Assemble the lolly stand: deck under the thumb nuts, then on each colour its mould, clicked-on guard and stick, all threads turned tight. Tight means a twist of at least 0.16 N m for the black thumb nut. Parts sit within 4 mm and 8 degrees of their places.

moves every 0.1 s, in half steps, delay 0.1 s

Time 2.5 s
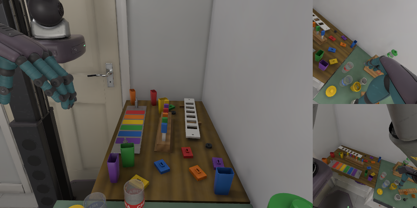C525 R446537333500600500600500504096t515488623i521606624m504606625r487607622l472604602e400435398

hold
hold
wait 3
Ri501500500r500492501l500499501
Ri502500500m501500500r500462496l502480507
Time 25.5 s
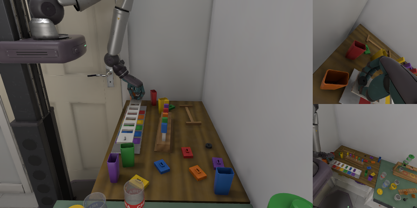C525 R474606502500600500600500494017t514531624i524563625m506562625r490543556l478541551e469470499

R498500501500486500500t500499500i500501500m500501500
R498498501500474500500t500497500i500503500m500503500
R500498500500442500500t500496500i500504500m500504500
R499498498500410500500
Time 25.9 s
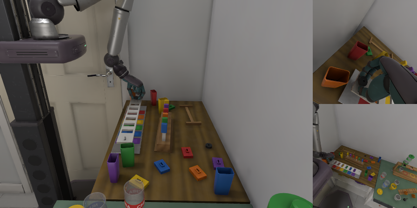C525 R474606502500600500599500511023t514528624i524567625m506565625r490543556l478541551e470470497

R499498496500390500500m500502500
R498498494502384499500t500499500m500502500r500498504l500499504
R498498494502382499500t501499500l500499503
R498498494502384499500r500498507l501498505e520486430
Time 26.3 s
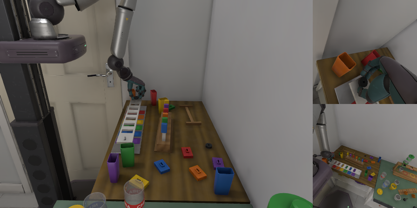C525 R474606502500600500576500565027t514526624i524568625m506568625r490542558l478541553e473469489

R498498494500386500500l501499504
R500498494500388500500m501501500r500500504l501499504e500492489
R502498493500388500500r500500502l500500502e492500524
R500500496500384500500r500500502l500500502
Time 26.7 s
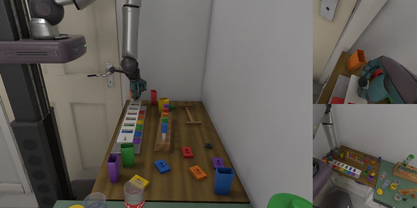C525 R474606502501600501515499599028t515526624i524568625m506569625r490541564l479539558e475467480

R500500496498382501500t500499500r500500502
R500500496498380501500
R499498496498380501500
R499498496498380501500
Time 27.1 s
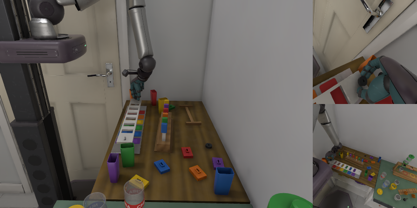C525 R474606502501600501445500584029t515525624i524568625m507569625r490541566l478539559e473469490

R499500496498380501500
R499500498498382501500
R499500498498412501500
R497498499500452500500t500501500i500499500m500499500
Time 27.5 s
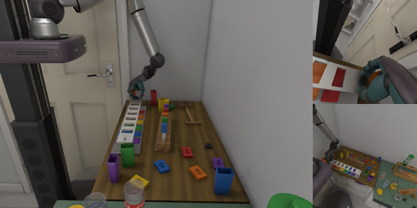C525 R474606502500600500402500519029t515525624i524569625m507569625r490541566l478539559e465475507

R499498496500484500500t500504500i500496500m500496500
hold
Rt500504500i500496500m500496500
Rt500503500i500498500m500501500
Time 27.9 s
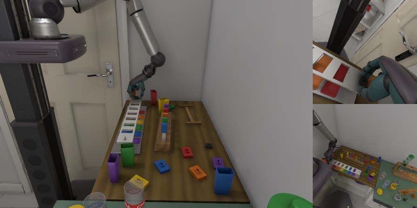C525 R474606501500600500401500512022t515529624i524565625m507566625r490541566l478539559e464475508

Rt500503500i500501500
Rt500503500
Ri499497499m500497499
Rt500506498i499493499m499494499r500500497l501500498
Rt500507498
Rt501509497i499493498m500494498r500500497l501501497
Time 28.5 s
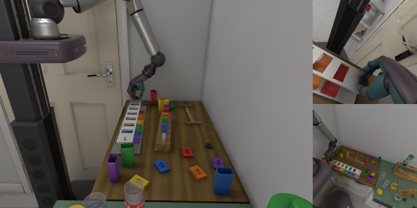C525 R474606501500600500401500512020t515531624i523565625m506566625r490541565l479539559e464475508

Rt501512497i499493498m500494498r500500497
Rt501513496i499493498l501500498
R497498499500506500500m500494498r500500497l500500498
R497498499500514500500t501514495i499492497m500493497l500500498
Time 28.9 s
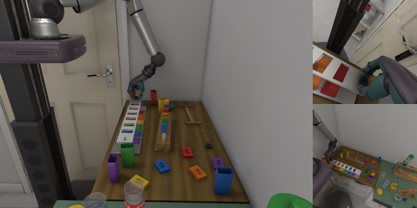C525 R474606501500600500401500513018t516532624i524564625m506565625r490541561l479540555e464476508

R497498499500544500500r500501497l500500498
R497498499500578500500t501515495i499491497m499492497l500501498
R497498499502606499500t501516495r500501497l500501498
R497498499502618499500t501517495
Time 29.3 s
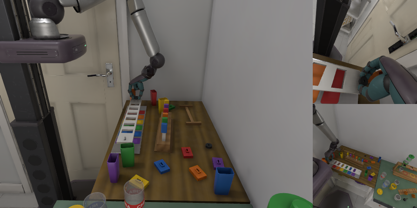C525 R474606501500600500414500551017t515532624i524563625m506565625r490541558l478541552e468473501

R497498499502620499500i498491498r500501498l500501499
R497498499500620500500t501518494m500491497l500501499
R499498498500620500500t501519493i498490497r499502499
R500498500502620499500
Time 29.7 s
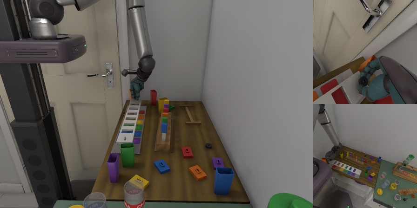C525 R474606501500600500463500593017t515531624i524563625m506564625r490542556l478542551e473469491

R500498500502618499500t501520493
R498498501500614500500
R498498501500612500500
R500500500499612498500
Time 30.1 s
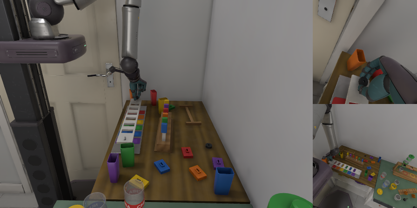C525 R473606502499600500534500594017t515531624i524562625m506564625r490543556l478542551e476467480

R499500498499614498500
R501498497499618498500
R501498497499620498500
R501498497497622499500
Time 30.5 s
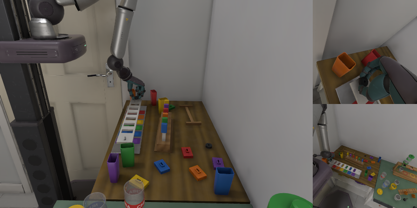C525 R473606502499600501592500540017t514531624i524562625m506564625r490543556l478542551e473470491

R499498498497602499500
R499498496497564499500
hold
hold
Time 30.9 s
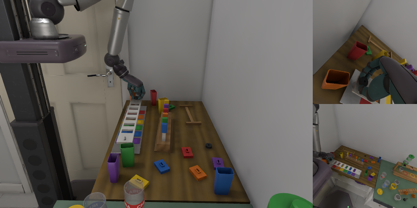C525 R474606502500600500600500495017t514531624i524562625m506564625r490543556l478542551e469470498

hold
hold
R499498496500498500500t502511497i499495499m500495498
R499498496500494500500t500501500i500499500m500499500
R500498494500486500500t500498500i500502500m500502500
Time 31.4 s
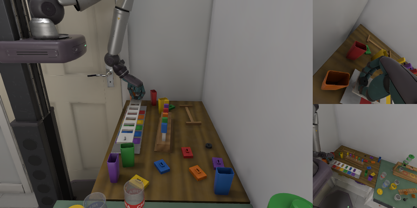C525 R474606502500600500600500495018t514531624i524563625m507565625r490543556l478542551e469470498

R500500496500472500500t500496500i500504500m500504500
R500500496500442500500
R499500496500408500500m500502500
R498498494502388499500
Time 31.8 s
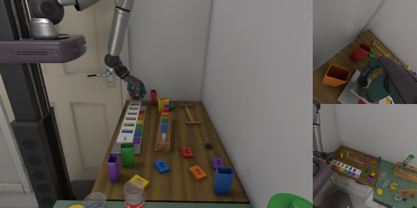C525 R474606502500600500598500518026t515527624i524566625m507569625r490543556l478542551e470470496

R497498497502380499500e531492419
R497498497502382499500t500499500i500501500r500499501l500499501
R497498497502384499500r500499502l500500503
R498498494500390500500t500499500i500501500
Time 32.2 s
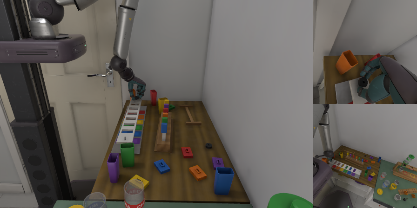C525 R474606502500600500555500583027t515526624i524567625m506569625r490542557l478541552e476468481

R502500493499392498500r500500502l500500502e502490473
R502500493499394498500l500500502e491500527
R500500494500388500500i500501500r501497504l501498503e484510564
R499498496499380503500t500499500r500498504l501499502
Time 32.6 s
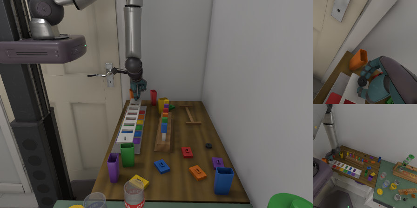C525 R474606502501600501500499600028t515526624i524568625m506569625r490542559l477541555e476467479

R498500494498374501500l501500502
R498500494498372501500r500500502l500500502
R499500496498372501500r500500502
R499498498498372501500r500500502
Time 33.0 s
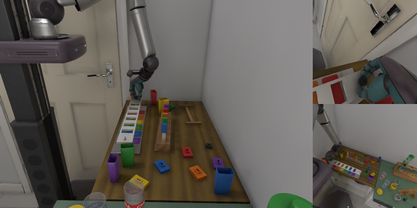C525 R474606501501600501431500572029t515525624i524569625m506569625r490540563l478540557e472470493

R499498498498372501500r500500502
R497498499500378500500r500500502l501499501
R498498501500412500500
R497498499500454500500t500504500i500495500m500496500l501499501
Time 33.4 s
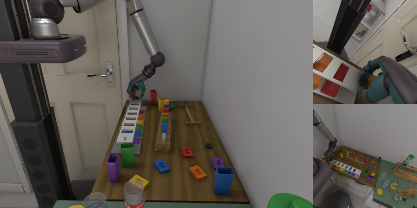C525 R474606502500600501400500497029t515525624i524569625m506569625r490540566l479539559e463476510

R499500498m500495500
Rt500504500i500495500m500495500
Rt500503500m500501500
Rt500503501i499500500m500501500
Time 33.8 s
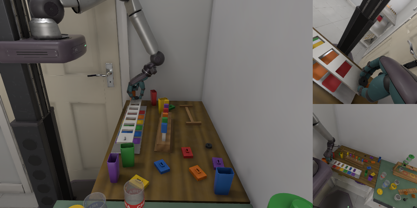C525 R474606502500600500400500491021t515529624i524565626m507566626r490540566l479539559e462476512

Rt500504501
Rt500505499i499495499m500495499
Rt501512495i499490497m499491497r500500497l500500498
Rt502519492i499486496m499487495
Rm499489496r500500497l501500497
Rm500489496r500500497
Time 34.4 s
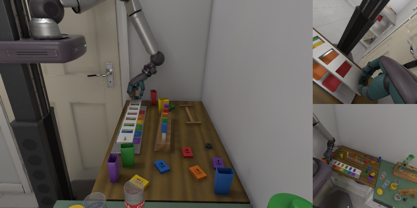C525 R474606502500600500400500491018t515531624i524563625m506565625r490540564l479539558e462476512

R499498498500508500500r500500497l501501498
R499498498500518500500r500500497l500500498
R499498498500554500500r500500497l500500498
R499498496500590500500
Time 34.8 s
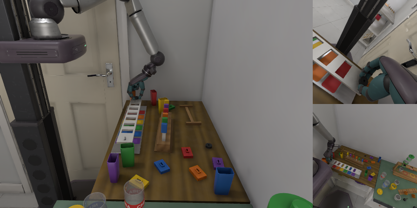C525 R474606502500600500400500498017t515532624i525562625m506564625r490540560l479539555e464476510

R499498496502618499500r500501498l500501498e546476420
R497498497502628499500
R497498499502630499500
R497498499500630500500r500501498l500501499
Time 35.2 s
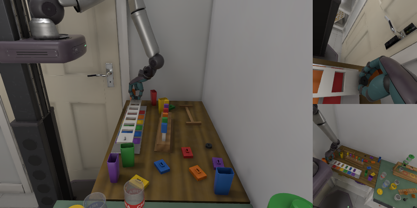C525 R474606501500600500423500564017t515532624i525562625m507564625r490541558l479540553e471471495

R499498498500626500500
R499498498500624500500e526478402
R499498498502618499500t501520493r499502499l500501499
R499498498500612500500
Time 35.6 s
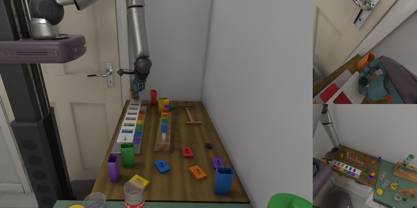C525 R474606502500600500481500598017t516531624i525562625m507564625r490541556l478541552e475468483

R497498499500608500500e500506506
R497500499498608501500e482512576
R499500498499610498500e460518629
R501498497497616499500e446516637
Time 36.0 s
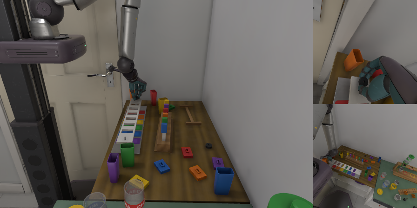C525 R473606502498600501555500583017t514531624i524561625m506564625r490543556l478542551e474469487

R500498496497620497500e422514651
R500500496497624499500e391506665
R500498496497622497500t504520493i498491497e358502669
R499498496499590498500e380500622
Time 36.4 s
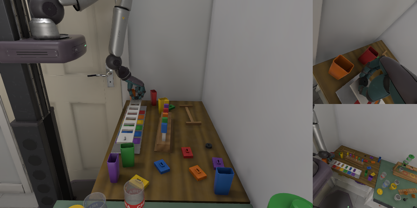C525 R474606502499600500594501534017t514531624i525561625m507564625r490543556l478542551e463470507

R499498496501548497500
hold
R499500498500502500500
hold
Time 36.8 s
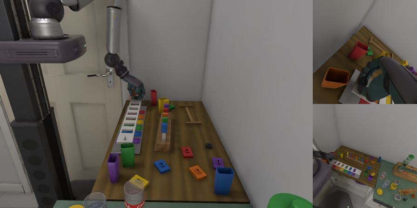C525 R474606502499600500600501501017t516531624i525562625m507563625r490543556l478542551e451470520

hold
hold
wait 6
R499498496500498500500t500511497i499495498m500496498
R499498496500494500500t500501500i500499500m500499500
